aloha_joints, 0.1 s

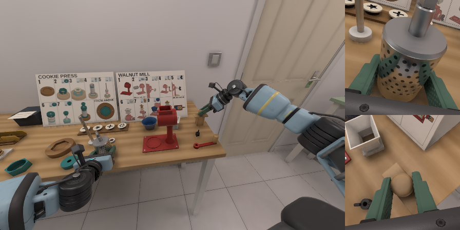R joints 104 56 -67 72 -74 65 -40, 665 -366 91, 44 52 -74, 76 -65 0, 28. L joints 112 39 -110 114 0 -66 -77, 622 134 26, 93 -14 -34, -14 -99 0, 58. Torso joints 391. Base. Camera 204 -30 434, 78 -28 -55, -34 -94 0
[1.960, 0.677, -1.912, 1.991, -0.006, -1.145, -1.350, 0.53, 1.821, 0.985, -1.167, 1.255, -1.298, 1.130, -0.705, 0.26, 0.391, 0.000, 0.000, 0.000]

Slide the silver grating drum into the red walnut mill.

[1.998, 0.696, -1.900, 2.015, 0.049, -1.141, -1.382, 0.44, 1.863, 0.974, -1.167, 1.242, -1.323, 1.150, -0.649, 0.00, 0.391, 0.000, 0.000, 0.000]
